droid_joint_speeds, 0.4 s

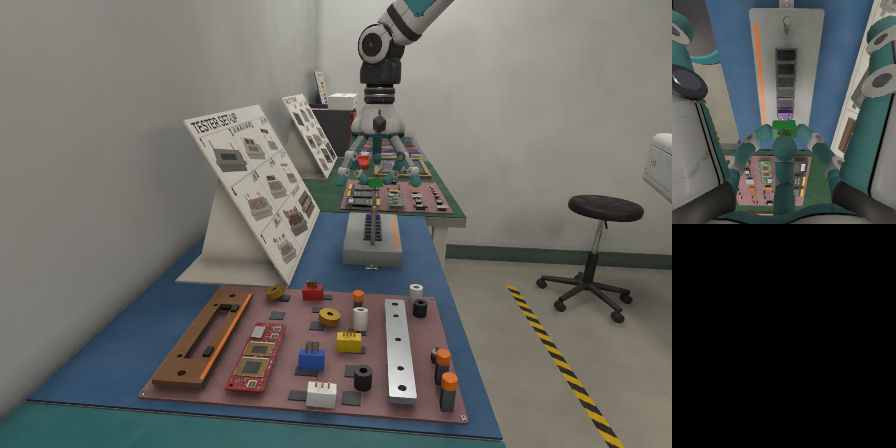R joints 10 36 96 0 49 25, 617 -96 130, -1 1 -100, 82 -58 -1, 92, tips 0 -119 127, 110 -36 130, 13 18 147, 13 -17 93, -21 -7 146. Torso joints 694. Camera 358 720 322, 37 -87 -32, -92 -40 2

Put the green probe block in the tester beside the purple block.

[0.02, 0.28, -0.05, 0.00, -0.23, -0.02, 0.43, 0.000, 0.000, 0.000, 0.000, 0.000, 0.000, 0.000, 0.000, 0.000, 0.000, 0.000, 0.000, 0.000, 0.000, 0.000, 0.000]
